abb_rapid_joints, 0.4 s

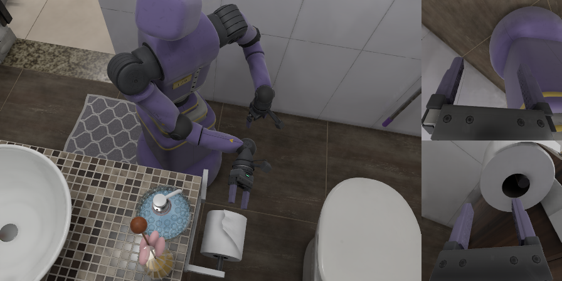R joints 37 -14 -41 59 -84 -88 49, 476 -65 271, 71 -71 -2, -49 -51 71, 48. L joints -11 39 -10 117 30 -83 24, 226 236 104, 0 0 -100, 0 -100 0, 68. Torso joints 163. Camera 632 -315 1228, -34 28 -90, 57 82 4
T_ROB_R: MoveAbsJ [36.7,-14.4,-41.2,59.1,-83.5,-87.6,48.8], vmax, fine, tool0;
T_ROB_R: g_MoveTo 48.2;
T_ROB_L: MoveAbsJ [-11.4,39.5,-9.8,116.8,30.4,-82.6,24.1], vmax, fine, tool0;
T_ROB_L: g_MoveTo 68.0;
Set_torso [163.2];

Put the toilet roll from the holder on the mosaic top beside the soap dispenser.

T_ROB_R: MoveAbsJ [39.8,-12.3,-39.2,55.5,-81.9,-84.3,51.2], vmax, fine, tool0;
T_ROB_L: MoveAbsJ [-11.2,39.4,-9.9,116.8,30.4,-82.7,24.1], vmax, fine, tool0;
